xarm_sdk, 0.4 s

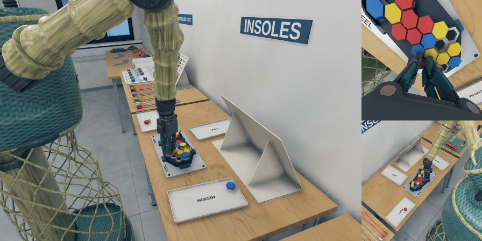R 530 -249 72, -1 0 -100, 48 -88 0, 13. Base. Camera 329 -1034 641, 28 84 -47, 94 -34 -4
arm.set_servo_cartesian([530.4, -249.3, 72.2, 180.0, 0.4, 28.5])
arm.set_gripper_position(97)
base.move(0.0, 0.0, 0.0)

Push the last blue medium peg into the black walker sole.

arm.set_servo_cartesian([563.9, -304.1, 93.3, 180.0, 0.6, 27.8])
arm.set_gripper_position(363)
